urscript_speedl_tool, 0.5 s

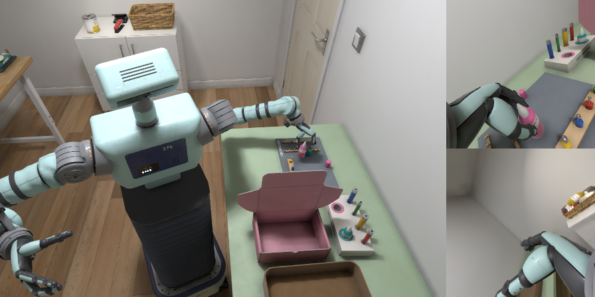R -320 535 232, 99 -10 10, 10 2 -99, 81, tips 13 -10 103, 18 89 104, 3 90 105. L 343 910 886, -7 95 -30, -98 0 22, 28, tips 13 -12 105, 21 -53 106, 5 -54 105. Base. Camera 1804, -1 72 70, 100 2 0

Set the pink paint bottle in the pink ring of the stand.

speedl(in_tool([0.000, 0.000, 0.000, 0.00, 0.00, 0.00]), a=5) # right
rq_move(0) # right
set_thumb([0.000, 0.000, 0.000]) # right
set_index([0.000, 0.000, 0.000]) # right
set_middle([0.000, 0.000, 0.000]) # right
speedl(in_tool([0.000, 0.000, -0.001, 0.00, 0.00, 0.00]), a=5) # left
rq_move(222) # left
set_thumb([0.002, -0.035, -0.006]) # left
set_index([-0.002, 0.010, -0.005]) # left
set_middle([0.000, 0.015, -0.005]) # left
set_base([0.000, 0.000, 0.000])
